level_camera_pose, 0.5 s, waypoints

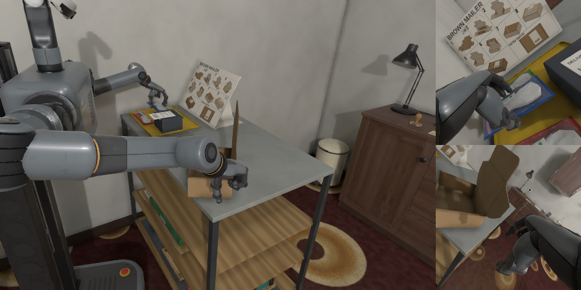R 54 481 653, 10 99 10, 71 -15 69, 39, tips 17 8 124, 27 84 125, 6 44 75, -13 40 67. L -306 552 1534, 0 100 1, -82 1 -58, 57, tips 16 -8 124, 27 -81 125, 6 -81 124, -13 -41 57. Base. Camera 1447, 2 46 89, 100 -5 0
R513620413510599510571485569039t500500500i500500500m500500500r500500500 L424638633500600501418501442057t500500500i500500500m500500500r500500500 B500500500

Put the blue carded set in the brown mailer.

R514620413510599510571486569039 L431623626500600501418500442042t501490500i500504500m500505500
